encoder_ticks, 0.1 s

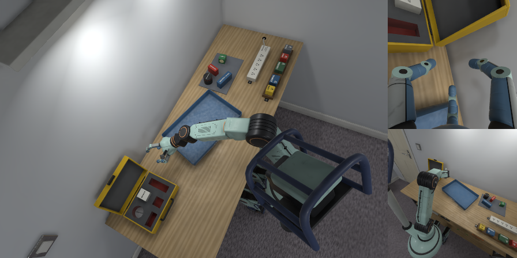R joints -11 13 101 77 19 -26, 616 201 1002, 66 47 -59, 72 -62 31, 73, tips 0 -44 147, 38 22 146, -39 22 147. Torso joints 145. Base. Camera 123 391 2085, 30 -33 -90, -89 -44 -14
1925,2196,3193,2929,2261,1749,73,0,-44,147,38,22,146,-39,22,147,145,0,0,2048

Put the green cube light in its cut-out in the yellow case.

1962,2178,3222,2972,2194,1743,73,0,-44,147,39,23,146,-38,23,147,145,0,0,2048
